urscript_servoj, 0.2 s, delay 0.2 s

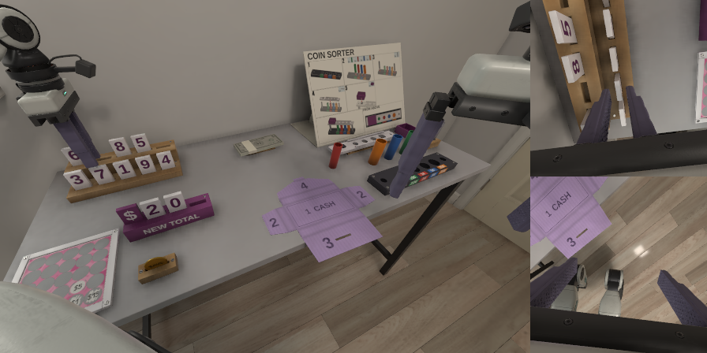R joints 125 30 -98 94 -60 97 -116, 425 -118 186, 0 0 -100, 0 -100 0, 128. L joints -4 92 23 85 91 -108 -46, 352 590 96, 0 0 -100, -67 -74 0, 25. Torso joints 196. Base. Camera 147 35 394, 69 31 -65, 41 -91 0
servoj([2.1730, 0.5187, -1.7075, 1.6446, -1.0394, 1.7001, -2.0173]) # right
rq_move(0) # right
servoj([-0.0748, 1.6142, 0.3941, 1.4907, 1.5887, -1.8932, -0.7976]) # left
rq_move(206) # left
set_torso([0.196])
set_base([0.000, 0.000, 0.0000])

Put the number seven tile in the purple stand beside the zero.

servoj([-0.0727, 1.5408, 0.3825, 1.5189, 1.5210, -1.8797, -0.7970]) # left
